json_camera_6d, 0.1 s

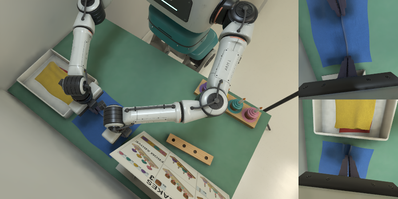R -240 50 835, 0 36 93, 62 -73 29, 5. L -108 148 797, 0 37 93, 62 -73 29, 3. Base. Camera 1590, 0 -37 -93
{"right": {"position": [-0.240, 0.050, 0.835], "rotation": [-0.783, -0.580, 0.227, 0.623, -0.729, 0.285], "gripper": 0.005}, "left": {"position": [-0.108, 0.148, 0.797], "rotation": [-0.781, -0.582, 0.225, 0.624, -0.727, 0.288], "gripper": 0.003}, "base": [0.000, 0.000, 0.000]}

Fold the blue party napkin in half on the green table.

{"right": {"position": [-0.242, 0.051, 0.835], "rotation": [-0.783, -0.580, 0.227, 0.623, -0.726, 0.293], "gripper": 0.007}, "left": {"position": [-0.109, 0.150, 0.798], "rotation": [-0.782, -0.582, 0.225, 0.624, -0.725, 0.292], "gripper": 0.005}, "base": [0.000, 0.000, 0.000]}
